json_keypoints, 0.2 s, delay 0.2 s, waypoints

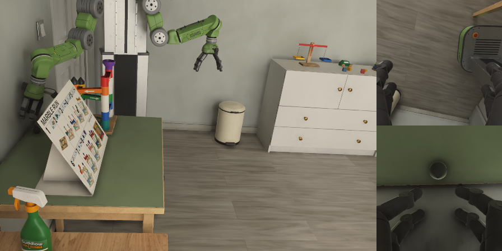R 406 -485 88, -7 -26 -96, 97 -25 -1, 45, tips 18 -30 147, 18 30 146, -18 31 147, -18 -30 146. L 122 445 212, 0 0 -100, 0 -100 0, 126, tips 18 74 147, 18 -74 147, -18 -74 147, -18 74 147. Base. Camera 1853 -326 688, -85 33 -41, 33 94 9
{"right": {"points": [414.8, -453.7, 203.1, 374.5, -477.2, 87.9, 437.2, -493.6, 87.5], "thumb": [18.0, -30.5, 146.6], "index": [18.4, 30.4, 146.4], "middle": [-18.4, 31.0, 146.7], "ring": [-18.4, -30.4, 146.4]}, "left": {"points": [122.3, 445.2, 331.8, 122.3, 372.3, 211.7, 122.4, 518.4, 212.0], "thumb": [18.4, 74.0, 146.6], "index": [18.4, -74.1, 146.5], "middle": [-18.4, -74.1, 146.5], "ring": [-18.4, 74.1, 146.5]}, "base": [0.0, 0.0, 0.000]}

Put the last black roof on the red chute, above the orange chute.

{"right": {"points": [413.3, -453.9, 199.1, 374.1, -477.6, 83.6, 437.2, -493.1, 83.6], "thumb": [18.0, -30.7, 146.7], "index": [18.4, 30.7, 146.4], "middle": [-18.4, 30.5, 146.5], "ring": [-18.4, -30.7, 146.5]}, "left": {"points": [121.9, 445.9, 331.6, 122.0, 373.0, 211.5, 122.0, 519.1, 211.7]}, "base": [0.0, 0.4, 0.001]}
